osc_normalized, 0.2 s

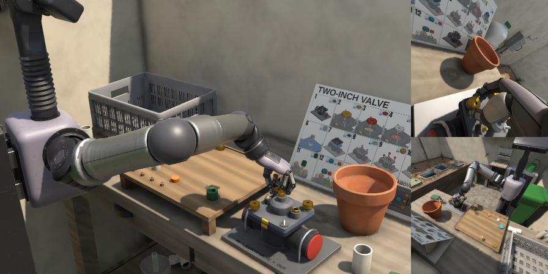R 515 -319 121, 0 0 -100, 66 -75 0, 16, tips 9 25 104, 20 55 105, 6 54 105, -9 36 47. Base. Camera -179 -1133 768, 46 78 -42, 85 -53 -4

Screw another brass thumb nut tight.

[-0.006, 0.003, 0.007, 0.000, 0.000, 0.000, 0.96, -0.031, -0.094, 0.069, 0.006, 0.046, 0.020, 0.004, 0.050, 0.027, 0.000, 0.000, 0.000, 0.000, 0.000, 0.000]
